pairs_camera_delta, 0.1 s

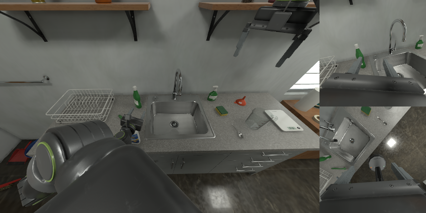R 317 -161 356, 0 71 71, 72 49 -49, 110. L -131 31 660, 18 -59 79, 95 30 0, 62. Camera 1652, 0 -71 -71

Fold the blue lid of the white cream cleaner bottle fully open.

R: position x=+0 y=+0 z=+0 | L: position x=-17 y=+0 z=+4 rotation rx=+0.6 ry=-6.0 rz=-7.5
